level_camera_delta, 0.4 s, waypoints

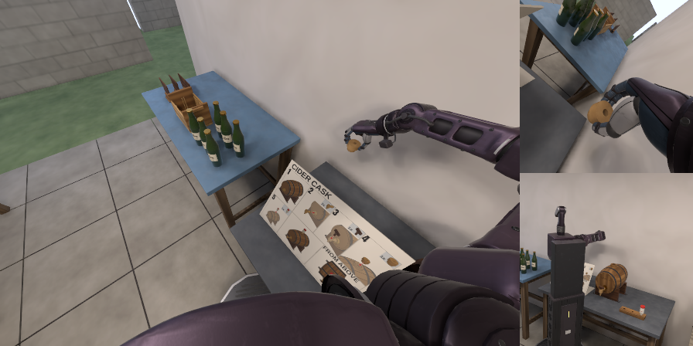R 339 445 452, 11 99 9, -62 -1 78, 34, tips 13 15 104, 20 62 105, 5 62 105, -8 34 48, -18 35 43. Base. Camera 734, 0 81 59, 100 0 0

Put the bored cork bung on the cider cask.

R510390510499498500486t501518496i499490498m500491497r500500500l500500500 B500500500
